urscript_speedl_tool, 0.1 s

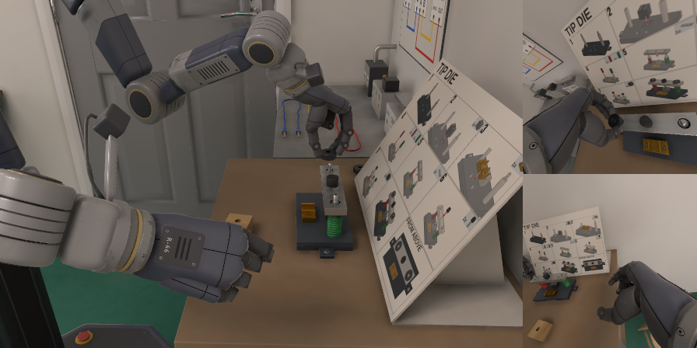R -39 317 430, 24 67 71, 95 0 -32, 31, tips 15 15 125, 15 79 125, 6 44 74, -10 40 66, -21 39 60. L 113 341 773, -1 100 0, -90 -1 -43, 23, tips 16 -27 124, 24 -66 126, 6 -63 125, -10 -43 56, -22 -42 51. Base. Camera 468, -1 45 89, 100 3 0

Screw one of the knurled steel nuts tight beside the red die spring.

speedl(in_tool([0.000, 0.000, 0.000, 0.00, 0.00, 0.00]), a=5) # right
rq_move(172) # right
set_thumb([0.000, 0.000, 0.000]) # right
set_index([0.000, 0.000, 0.000]) # right
set_middle([0.000, 0.000, 0.000]) # right
set_ring([0.000, 0.000, 0.000]) # right
set_little([0.000, 0.000, 0.000]) # right
speedl(in_tool([0.001, -0.004, 0.005, 0.05, -0.03, -0.05]), a=5) # left
rq_move(233) # left
set_thumb([0.000, 0.000, 0.000]) # left
set_index([0.000, 0.000, 0.000]) # left
set_middle([0.000, 0.000, 0.000]) # left
set_ring([0.000, 0.000, 0.000]) # left
set_little([0.000, 0.000, 0.000]) # left
set_base([0.000, 0.000, 0.00])
